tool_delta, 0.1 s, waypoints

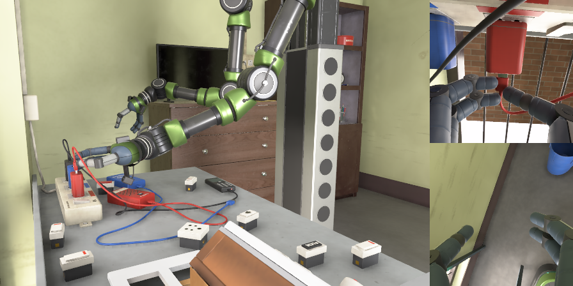R -404 167 1527, -51 86 6, 56 27 78, 78, tips 0 -48 145, 12 47 147, -12 47 147. L -326 169 772, -87 12 -48, 48 -2 -88, 3, tips 0 10 128, 12 -13 131, -12 -7 131. Base. Camera 1003, 0 16 99, 100 0 0

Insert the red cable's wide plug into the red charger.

R500500500500499500501t500500500m500501500 L507500498500500500497t500475478i500525481m500521484 B500499500
